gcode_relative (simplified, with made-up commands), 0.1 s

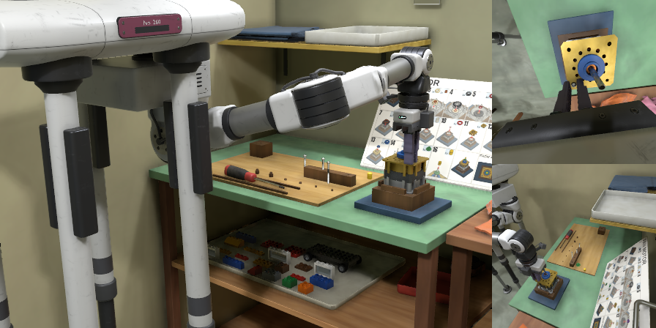R 632 -357 919, 0 0 -100, 100 4 0, 12. Base. Camera -696 -983 1309, 73 62 -27, 64 -77 -2

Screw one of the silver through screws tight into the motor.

G91 G1 X-0.1 Y0.4 Z0.2 A0.0 B0.0 C11.4 S12.3
